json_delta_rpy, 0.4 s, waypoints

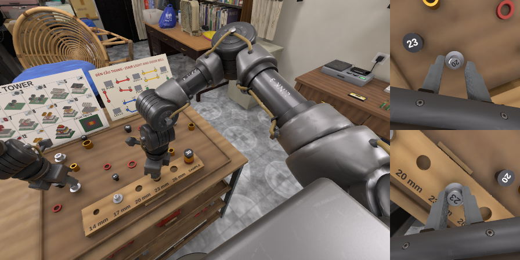R 454 -48 79, 11 18 -98, 86 -50 0, 22. L 560 231 73, 18 -11 -98, -50 -86 0, 32. Base. Camera 122 -37 594, 63 -33 -71, -46 -89 0

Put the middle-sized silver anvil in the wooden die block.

{"right": {"position": {"x": -0.4, "y": -0.1, "z": -1.3}, "rotation": {"roll": 0.2, "pitch": 0.0, "yaw": 0.1}, "grip": 0.00}, "left": {"position": {"x": -0.5, "y": -0.8, "z": 0.1}, "rotation": {"roll": 0.1, "pitch": -0.1, "yaw": -0.1}}, "base": {"forward": -0.1, "left": 0.0, "turn_left": 0.0}}
